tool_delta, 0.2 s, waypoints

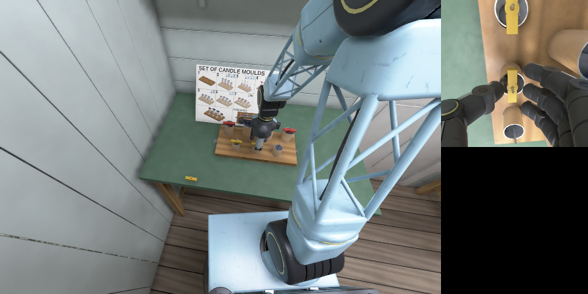R 177 670 507, 2 100 8, 22 -8 97, 25, tips 0 -26 176, 30 21 178, 0 22 179, -30 22 178. Base. Camera 746, 0 82 58, 100 0 0

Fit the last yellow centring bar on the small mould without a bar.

R500500496500500500499t500501500i500501500m500500500r500501500 B500500500
